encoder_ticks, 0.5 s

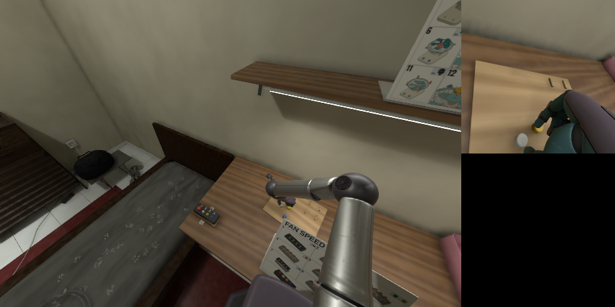R joints -6 72 35 87 85 -63 -43, 571 173 59, 0 0 -100, 70 -72 0, 17, tips 15 25 124, 15 70 126, 6 44 74, -10 40 66, -21 39 60. Torso joints 807. Base. Camera 14 199 897, 62 38 -69, 52 -85 0
1985,2863,2448,3035,3015,1330,1564,17,15,25,124,15,70,126,6,44,74,-10,40,66,-21,39,60,807,0,0,2048

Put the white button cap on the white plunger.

1976,2888,2440,3013,3006,1336,1569,17,15,25,124,15,69,126,6,44,74,-10,40,66,-21,39,60,807,0,0,2048
